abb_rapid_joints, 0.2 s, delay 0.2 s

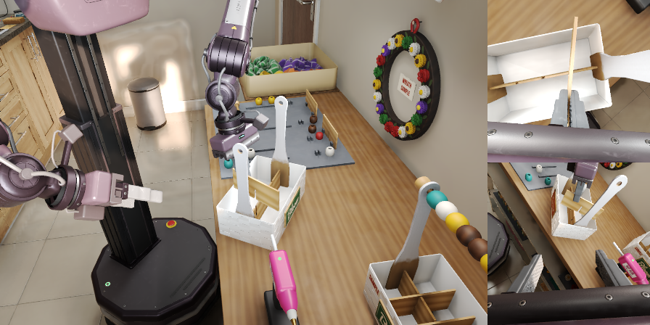R joints 64 83 -99 98 -26 35 3, 438 -297 239, 25 74 -63, 89 9 46, 74. L joints 71 4 -105 70 -61 -24 -36, 499 -43 144, 23 -4 -97, -17 -98 -1, 3. Torso joints 887. Base. Camera 874 -604 656, -46 68 -57, 85 53 -5
T_ROB_R: MoveAbsJ [64.1,82.9,-99.5,98.0,-25.6,35.0,3.2], vmax, fine, tool0;
T_ROB_R: g_MoveTo 74.3;
T_ROB_L: MoveAbsJ [71.3,4.1,-104.5,70.4,-60.8,-23.8,-36.1], vmax, fine, tool0;
T_ROB_L: g_MoveTo 2.8;
Set_torso [886.7];
Set_base [0.0,0.0,0.0];

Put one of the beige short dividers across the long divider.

T_ROB_L: MoveAbsJ [68.0,0.9,-103.5,64.8,-61.2,-26.3,-29.3], vmax, fine, tool0;
T_ROB_L: g_MoveTo 0.0;
